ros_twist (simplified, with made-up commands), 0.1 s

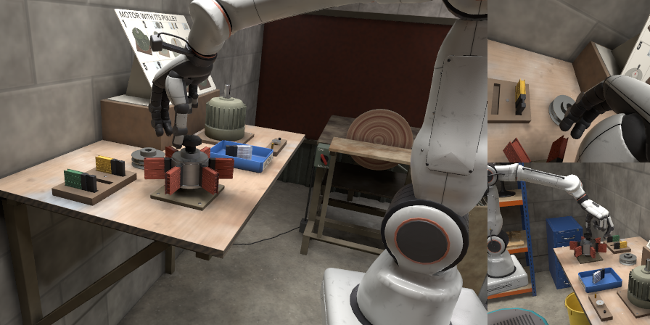R 560 -234 938, 0 1 -100, 71 -71 -1, 68, tips 33 15 178, 33 104 178, 9 104 178, -14 57 94, -30 56 84. Base. Camera 298 549 1185, 10 -93 -35, -99 -14 8

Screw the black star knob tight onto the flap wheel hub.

twist: {linear: {x: -0.078, y: -0.081, z: -0.006}, angular: {x: 0.00, y: 0.00, z: 0.00}}
gripper: {position: 0.052}
thumb: {thumb_x: 0.019, thumb_y: 0.025, thumb_z: 0.002}
index: {index_x: 0.000, index_y: 0.000, index_z: 0.000}
middle: {middle_x: 0.000, middle_y: 0.000, middle_z: 0.000}
ring: {ring_x: 0.000, ring_y: 0.000, ring_z: 0.000}
little: {little_x: 0.000, little_y: 0.000, little_z: 0.000}
cmd_vel: {linear: {x: 0.004, y: 0.000}, angular: {z: 0.01}}
